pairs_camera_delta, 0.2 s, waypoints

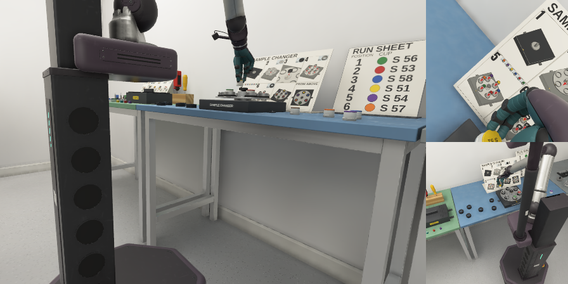R 119 -276 1076, -3 98 18, 46 -14 88, 21, tips 15 28 124, 24 64 125, 6 63 125, -10 43 56, -22 42 51. Base. Camera 861, 3 -98 -17

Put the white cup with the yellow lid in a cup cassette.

position x=+45 y=+14 z=-44 rotation rx=-0.1 ry=+2.4 rz=+0.5 grip=-15 thumb thumb_x=+1 thumb_y=+18 thumb_z=-5 index index_x=-2 index_y=-11 index_z=-3 middle middle_x=+0 middle_y=-7 middle_z=-3 ring ring_x=+0 ring_y=+0 ring_z=+0 little little_x=+1 little_y=-1 little_z=+1 | base forward=+0 left=+0 turn_left=+0.0
